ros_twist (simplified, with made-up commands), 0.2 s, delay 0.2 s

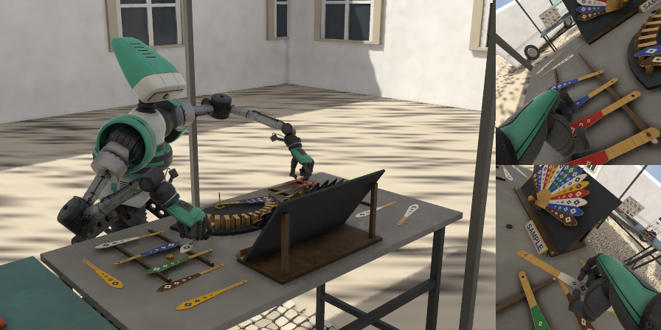R 375 -509 98, 3 13 -99, 99 -12 2, 9, tips 18 29 107, 18 62 108, 6 43 68, -10 41 61, -22 40 55. L 606 274 37, -8 -11 -99, -76 65 -1, 17, tips 17 -25 106, 17 -70 107, 6 -43 74, -10 -40 66, -22 -39 59. Base. Camera 778 -1952 757, -16 95 -28, 99 17 -1

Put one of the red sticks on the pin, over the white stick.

right_twist: {linear: {x: 0.010, y: 0.271, z: -0.003}, angular: {x: 0.00, y: 0.02, z: 1.11}}
right_gripper: {position: 0.005}
right_thumb: {thumb_x: 0.000, thumb_y: 0.000, thumb_z: 0.000}
right_index: {index_x: 0.000, index_y: 0.000, index_z: 0.000}
right_middle: {middle_x: 0.000, middle_y: 0.000, middle_z: 0.000}
right_ring: {ring_x: 0.000, ring_y: 0.000, ring_z: 0.000}
right_little: {little_x: 0.000, little_y: 0.000, little_z: 0.000}
left_twist: {linear: {x: 0.000, y: 0.000, z: 0.000}, angular: {x: 0.00, y: 0.00, z: 0.00}}
left_gripper: {position: 0.017}
left_thumb: {thumb_x: 0.000, thumb_y: 0.000, thumb_z: 0.000}
left_index: {index_x: 0.000, index_y: 0.000, index_z: 0.000}
left_middle: {middle_x: 0.000, middle_y: 0.000, middle_z: 0.000}
left_ring: {ring_x: 0.000, ring_y: 0.000, ring_z: 0.000}
left_little: {little_x: 0.000, little_y: 0.000, little_z: 0.000}
cmd_vel: {linear: {x: 0.000, y: 0.000}, angular: {z: 0.00}}
